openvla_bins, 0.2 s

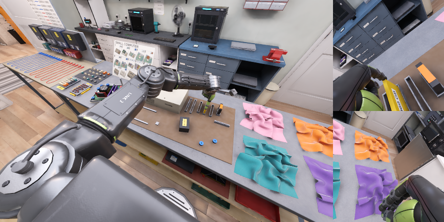R 567 244 253, 0 67 74, 89 -34 31, 0, tips 14 43 123, 24 50 125, 6 51 126, -10 41 60, -21 40 55. L 267 -58 713, 0 67 75, -43 67 -60, 67, tips 15 9 124, 15 -102 125, 6 -44 65, -10 -40 58, -21 -40 53. Base. Head 28 48. Camera 571, 0 -67 -74

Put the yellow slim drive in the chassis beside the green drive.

128 128 128 128 128 128 0 128 128 128 128 128 128 128 128 128 128 128 128 128 128 128 128 120 120 128 128 128 139 128 128 128 128 128 128 128 128 127 128 128 127 128 127 127 128 128 128 128 128
